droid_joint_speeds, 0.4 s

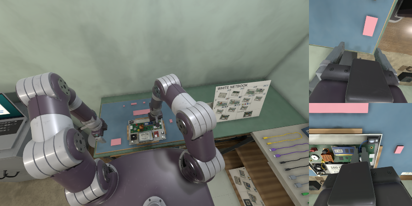R joints -17 39 43 83 0 15 7, 410 -81 43, 0 0 -100, 18 -98 0, 10. L joints 15 23 35 114 0 8 -106, 339 264 125, 0 0 -100, -100 1 0, 94. Torso joints 828. Base. Camera 15 -11 853, 57 -9 -81, -16 -99 0

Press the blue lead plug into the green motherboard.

[-0.02, 0.00, -0.01, 0.00, 0.00, 0.02, 0.27, 1.00, 0.00, 0.00, 0.00, 0.00, 0.00, 0.00, 0.00, 0.00, 0.000, 0.000, 0.000, 0.000]
